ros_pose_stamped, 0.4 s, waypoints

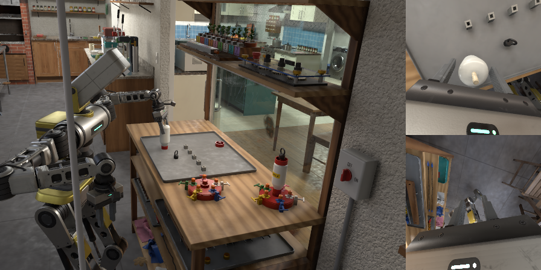R 297 -362 101, 0 0 -100, -50 -87 0, 37. L 272 522 123, 30 -1 -95, -2 -100 0, 78. Base. Camera 736 -1314 796, -12 93 -35, 99 15 5
right_pose: {position: {x: 0.2971, y: -0.3616, z: 0.1014}, orientation: {x: 0.966, y: -0.259, z: 0.000, w: 0.000}}
right_gripper: {position: 0.0368}
left_pose: {position: {x: 0.2723, y: 0.5215, z: 0.1231}, orientation: {x: 0.988, y: -0.012, z: 0.153, w: 0.003}}
left_gripper: {position: 0.0778}
base: {forward: 0.0000, left: 0.0000, turn_left: 0.000}

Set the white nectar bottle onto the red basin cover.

left_pose: {position: {x: 0.2723, y: 0.5215, z: 0.1280}, orientation: {x: 0.988, y: -0.011, z: 0.153, w: 0.002}}
left_gripper: {position: 0.0506}
